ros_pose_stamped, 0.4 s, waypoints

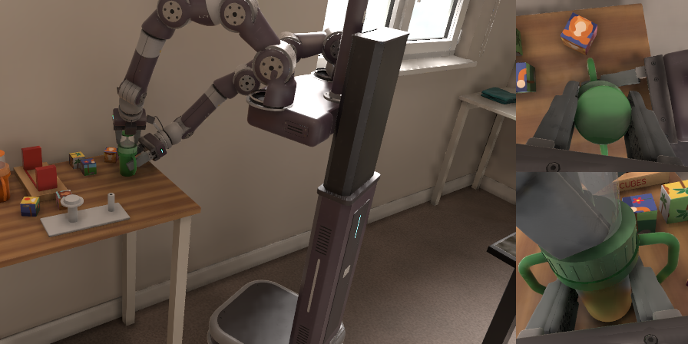R 506 282 43, 30 87 -40, 95 -32 0, 47. L 510 279 124, 40 -29 -87, -60 -80 -1, 44. Base. Camera -596 1340 804, 45 -77 -45, -83 -55 12
right_pose: {position: {x: 0.5060, y: 0.2822, z: 0.0428}, orientation: {x: -0.681, y: -0.488, z: -0.444, w: 0.317}}
right_gripper: {position: 0.0475}
left_pose: {position: {x: 0.5100, y: 0.2791, z: 0.1244}, orientation: {x: 0.917, y: -0.307, z: 0.244, w: 0.078}}
left_gripper: {position: 0.0443}
base: {forward: 0.0000, left: 0.0000, turn_left: 0.000}

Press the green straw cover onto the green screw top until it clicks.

right_pose: {position: {x: 0.5059, y: 0.2823, z: 0.0436}, orientation: {x: -0.681, y: -0.488, z: -0.445, w: 0.317}}
right_gripper: {position: 0.0383}
left_pose: {position: {x: 0.5099, y: 0.2787, z: 0.1149}, orientation: {x: 0.917, y: -0.306, z: 0.243, w: 0.078}}
left_gripper: {position: 0.0348}
base: {forward: 0.0002, left: 0.0000, turn_left: 0.000}
